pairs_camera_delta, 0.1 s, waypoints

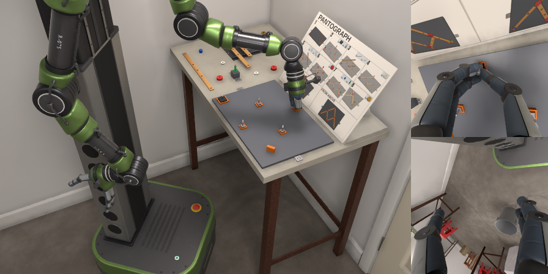R -389 198 1490, -50 60 63, 82 56 12, 126, tips 0 -75 146, 12 74 147, -12 74 147. L 330 -123 1601, 17 47 87, 12 86 -49, 0, tips 0 7 146, 12 -8 147, -12 -3 146. Base. Camera 1869, -4 -73 -69

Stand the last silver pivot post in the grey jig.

R: position x=-1 y=+0 z=+0 rotation rx=+0.2 ry=+0.3 rz=-0.3 | L: position x=-1 y=+3 z=+2 rotation rx=+0.0 ry=+0.1 rz=+0.0 thumb thumb_x=+0 thumb_y=-4 thumb_z=-2 index index_x=+0 index_y=+5 index_z=-2 middle middle_x=+0 middle_y=+2 middle_z=-1 | base forward=+0 left=+1 turn_left=+0.0
